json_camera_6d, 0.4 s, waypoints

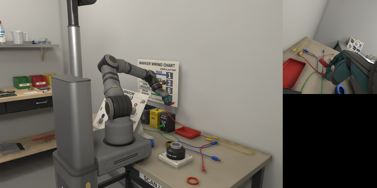R 159 71 1305, 31 93 18, 35 6 -93, 0, tips 15 32 90, 16 44 91, 5 37 53. Base. Camera 531, 0 -98 -21
{"arm": {"position": [0.159, 0.071, 1.305], "rotation": [0.883, -0.352, 0.311, 0.353, 0.061, -0.934], "gripper": 0.000, "thumb": [0.015, 0.032, 0.090], "index": [0.016, 0.044, 0.091], "middle": [0.005, 0.037, 0.053]}, "base": [0.000, 0.000, 0.000]}

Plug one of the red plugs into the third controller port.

{"arm": {"position": [0.148, 0.082, 1.307], "rotation": [0.883, -0.349, 0.314, 0.355, 0.057, -0.933], "gripper": 0.000, "thumb": [0.018, 0.050, 0.078], "index": [0.020, 0.027, 0.078], "middle": [0.005, 0.038, 0.053]}, "base": [0.000, 0.000, 0.000]}
